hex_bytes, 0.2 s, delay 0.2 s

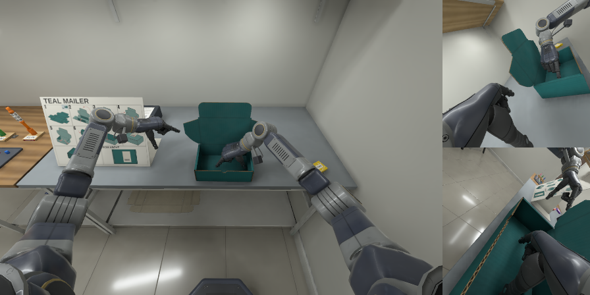R 41 585 469, 0 100 8, -100 -1 4, 76, tips 16 -16 122, 15 107 123, 6 43 74, -10 40 66, -22 39 59. L -234 478 533, 33 93 16, -79 37 -50, 72, tips 15 12 123, 15 -106 124, 6 -44 74, -10 -40 66, -22 -39 59. Base. Camera 1396, 0 71 71, 100 0 0

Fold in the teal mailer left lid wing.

8027FC7FE8008008005C58008008008008008008008008008008008008008008008D178F83A7E68FC8BC41D800800800800800800800800800800800800800800800800800800
